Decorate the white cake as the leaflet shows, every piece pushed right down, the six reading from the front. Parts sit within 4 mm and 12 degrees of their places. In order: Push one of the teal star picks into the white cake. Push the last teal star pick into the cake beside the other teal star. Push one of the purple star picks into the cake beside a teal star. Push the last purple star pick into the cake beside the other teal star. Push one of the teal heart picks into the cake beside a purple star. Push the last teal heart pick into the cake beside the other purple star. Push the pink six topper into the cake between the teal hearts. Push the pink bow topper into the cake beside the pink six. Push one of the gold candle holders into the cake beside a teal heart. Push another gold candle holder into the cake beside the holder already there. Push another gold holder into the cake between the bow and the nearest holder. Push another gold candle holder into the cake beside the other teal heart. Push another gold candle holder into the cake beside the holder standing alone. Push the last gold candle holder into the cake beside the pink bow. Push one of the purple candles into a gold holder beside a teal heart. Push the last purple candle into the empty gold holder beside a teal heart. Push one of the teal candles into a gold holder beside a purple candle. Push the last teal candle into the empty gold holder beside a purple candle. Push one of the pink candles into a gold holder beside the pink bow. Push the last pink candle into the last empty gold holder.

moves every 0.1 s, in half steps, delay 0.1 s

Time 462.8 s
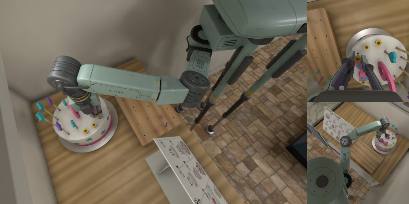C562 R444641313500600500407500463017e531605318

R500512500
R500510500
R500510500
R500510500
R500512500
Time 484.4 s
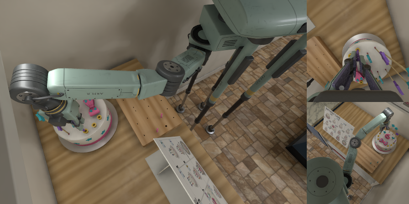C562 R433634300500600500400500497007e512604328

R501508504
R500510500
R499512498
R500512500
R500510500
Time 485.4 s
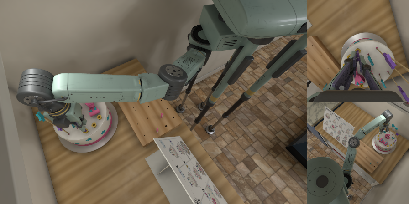C562 R433639300500600500400500498007e515606325

R500504500
hold
hold
R500500500500500500511
hold
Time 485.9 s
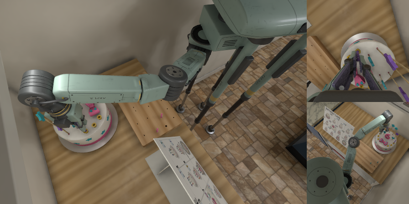C562 R433640300500600500400500497007e515607325

hold
hold
hold
R504494509
R510486522
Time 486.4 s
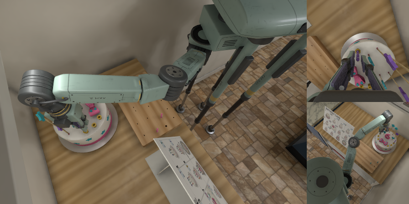C562 R433639301500600500400500497018e515607325

R522488544500498500500
R531498562500496500500
R536506573500486500500
R536508573502474499500
R532508566502466499500
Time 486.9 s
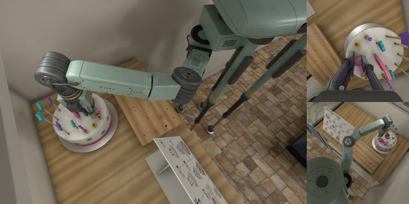C562 R440638315500600499400500490018e525604321

R528506559502464499500
R526506553502462499500
R526508551502462499503e527482501
R523508548502462499500
R520510544502462499500e518496497
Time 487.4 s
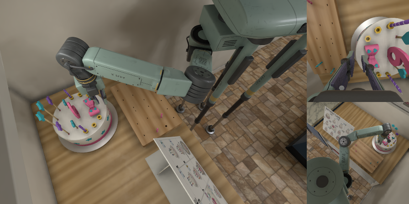C562 R447640329500600499409500458021e534601319

R520510544502462499500e515502494
R522514544502464499500e513506493
R522512544502464499500e508514490
R521512542500462500500e508510492
R519512543500462500500
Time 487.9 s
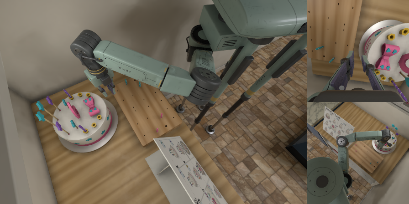C562 R453643341500600500429500430021e538601318

R522514546502462499500e510498499
R523514548502464499500e504514493
R523514550500464500500e503510495
R526514553500464500500e504500499
R530516558502464499500e499510496
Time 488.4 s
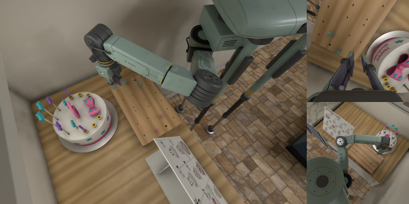C562 R459647354500600499456500410021e540602317

R528518561502468499500e497512495
R528518559500476500500e496502499
R523516550500486500500
R517516535e493512496
R509516520e487528491
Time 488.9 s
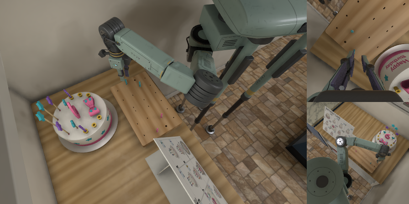C562 R466651368500600499477499403021e539603317

R505512511e487530491
R504508507
hold
R501504502
hold
